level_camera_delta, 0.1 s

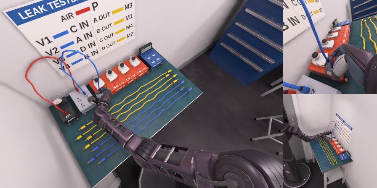R -210 659 350, -65 47 60, 72 13 68, 1, tips 14 28 90, 16 46 93, 5 36 55, -8 33 50, -17 31 46. Base. Camera 1525, 3 89 45, 100 -4 0

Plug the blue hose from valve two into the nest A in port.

R501506498503500495499t504522486i505478481m500500501r500500500l501500500 B500500500
